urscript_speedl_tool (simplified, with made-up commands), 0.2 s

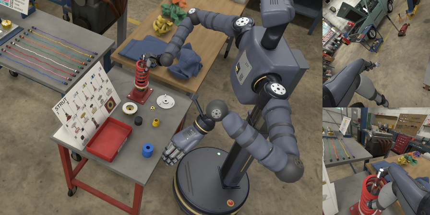R 39 1271 1402, -44 90 4, -20 -14 97, 68, tips 15 4 124, 24 90 125, 6 84 125, -10 41 59, -21 40 54. L 172 961 625, 0 100 0, 87 0 50, 96, tips 15 12 123, 21 -106 124, 4 -106 125, -13 -107 122, -28 -104 102. Base. Camera 1512, 9 76 65, 99 -11 0

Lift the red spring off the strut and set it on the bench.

right: speedl(in_tool([0.004, 0.000, -0.007, 0.00, 0.00, 0.00]), a=5)
right: rq_move(114)
right: set_thumb([0.000, 0.000, 0.000])
right: set_index([0.000, 0.000, 0.000])
right: set_middle([0.004, -0.002, -0.005])
right: set_ring([0.000, 0.005, -0.011])
right: set_little([0.000, 0.001, -0.006])
left: speedl(in_tool([0.000, 0.000, 0.000, 0.00, 0.00, 0.00]), a=5)
left: rq_move(0)
left: set_thumb([0.000, 0.000, 0.000])
left: set_index([0.000, 0.000, 0.000])
left: set_middle([0.000, 0.000, 0.000])
left: set_ring([0.000, 0.000, 0.000])
left: set_little([0.000, 0.000, 0.000])
set_base([0.000, 0.000, 0.00])
